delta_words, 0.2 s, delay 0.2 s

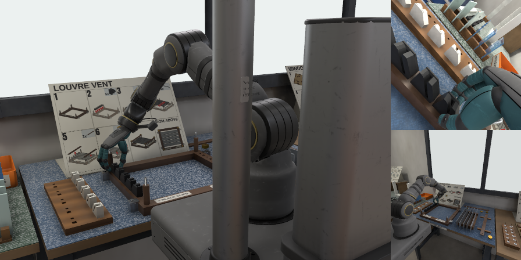R -241 381 1004, -2 100 0, -84 -2 -55, 24, tips 13 21 104, 18 57 105, 3 57 106. Base. Camera 421, 0 26 96, 100 1 0

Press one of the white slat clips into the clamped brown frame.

R left 2 up 15 near 2 cw 1 open 2t500499500i500501500m500501500 B500500500
